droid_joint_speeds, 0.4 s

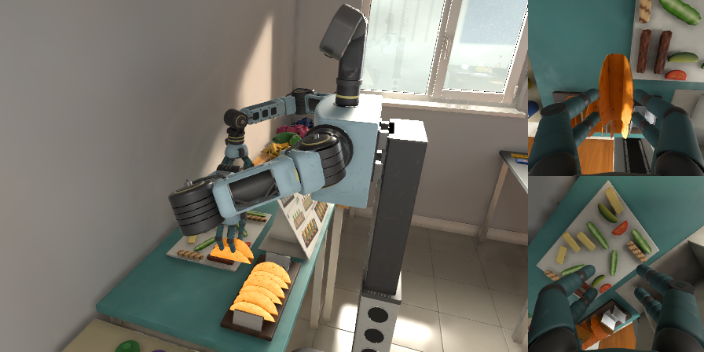R joints 81 52 -90 108 -97 85 8, 454 -200 1063, 0 0 -100, -67 -74 0, 53, tips 19 -35 131, 19 35 131, -19 35 131, -19 -35 131. L joints 75 43 -101 123 -112 79 -5, 346 111 990, 1 0 -100, 3 -100 0, 43, tips 19 29 131, 19 -30 131, -19 -30 131, -19 29 131. Torso joints 854. Base. Camera -34 938 1629, 29 -86 -42, -95 -32 1

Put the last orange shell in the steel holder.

[0.00, 0.00, 0.00, 0.00, 0.00, 0.00, 0.00, 0.52, 0.000, 0.000, 0.000, 0.000, 0.000, 0.000, 0.000, 0.000, 0.000, 0.000, 0.000, 0.000, -0.16, -0.50, -0.11, 0.27, -0.25, 0.22, 0.72, 0.75, 0.000, 0.000, 0.000, 0.000, 0.000, 0.000, 0.000, 0.000, 0.000, 0.000, 0.000, 0.000, 0.000, 0.000, 0.000, 0.000]
